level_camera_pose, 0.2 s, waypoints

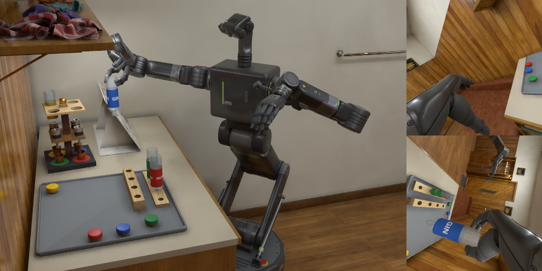R -357 454 1672, -38 54 -75, 89 -1 -46, 39, tips 15 19 124, 24 73 125, 6 73 125, -10 42 56, -22 42 51. L 200 529 1352, -25 87 -43, 44 50 75, 96, tips 15 12 123, 21 -106 124, 4 -106 125, -13 -107 122, -28 -104 102. Base. Camera 1665, 1 38 93, 100 -1 0
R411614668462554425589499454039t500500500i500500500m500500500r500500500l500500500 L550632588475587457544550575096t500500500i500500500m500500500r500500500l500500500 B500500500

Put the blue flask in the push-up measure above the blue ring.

R399610676462555425589499454024t502523494i499488497m500489496
